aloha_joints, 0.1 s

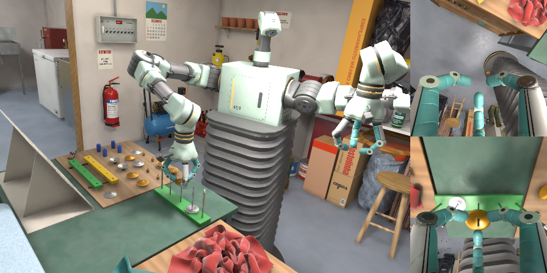R joints 103 15 -114 98 -102 81 9, 477 -30 915, 0 0 -100, -69 -72 0, 37, tips 0 -28 133, 23 11 133, -22 11 133. L joints 148 78 -120 119 -121 139 -63, 323 421 1118, 0 0 -100, 64 -77 0, 31, tips 0 23 132, 20 -12 133, -20 -12 133. Torso joints 357. Base. Camera 1163 464 1410, -80 -49 -36, -54 84 8
[2.587, 1.366, -2.095, 2.074, -2.107, 2.431, -1.091, 0.22, 0.000, 0.023, 0.132, 0.020, -0.012, 0.133, -0.020, -0.012, 0.133, 1.800, 0.254, -1.987, 1.709, -1.786, 1.407, 0.162, 0.26, 0.000, -0.028, 0.133, 0.023, 0.011, 0.133, -0.022, 0.011, 0.133, 0.357, 0.000, 0.000, 0.000]

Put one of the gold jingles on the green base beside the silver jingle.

[2.587, 1.366, -2.095, 2.074, -2.107, 2.431, -1.091, 0.22, 0.000, 0.023, 0.132, 0.020, -0.012, 0.133, -0.020, -0.012, 0.133, 1.724, 0.242, -2.018, 1.693, -1.843, 1.352, 0.202, 0.15, 0.000, -0.025, 0.131, 0.018, 0.008, 0.130, -0.017, 0.008, 0.131, 0.357, 0.000, 0.000, 0.000]
